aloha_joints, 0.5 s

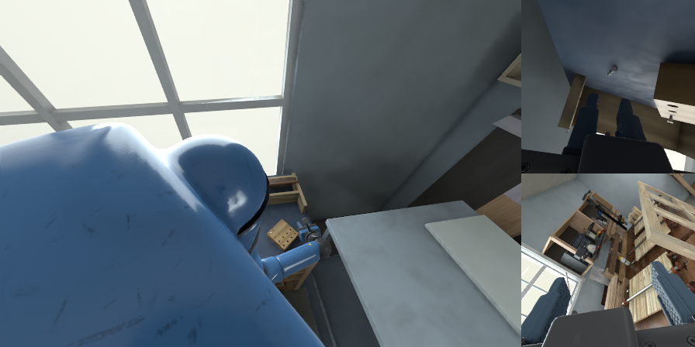R joints 72 60 125 -24 -96 41, 169 -760 1670, -9 -100 -1, -72 7 -69, 94. L joints -3 0 78 -55 -70 -81, 478 365 902, 26 76 -60, -96 24 -12, 24. Torso joints 835. Base. Head 62 46. Camera 68 71 1762, 33 61 -72, 88 -47 0
[-0.057, -0.002, 1.368, -0.961, -1.228, -1.422, 0.26, 1.248, 1.055, 2.182, -0.411, -1.668, 0.721, 1.00, 0.835, 0.000, 0.000, 0.000, 1.078, 0.803]

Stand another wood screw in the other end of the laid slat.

[-0.081, 0.013, 1.319, -1.007, -1.215, -1.521, 0.26, 1.248, 1.055, 2.182, -0.411, -1.667, 0.721, 1.00, 0.835, 0.000, 0.000, 0.000, 1.077, 0.803]
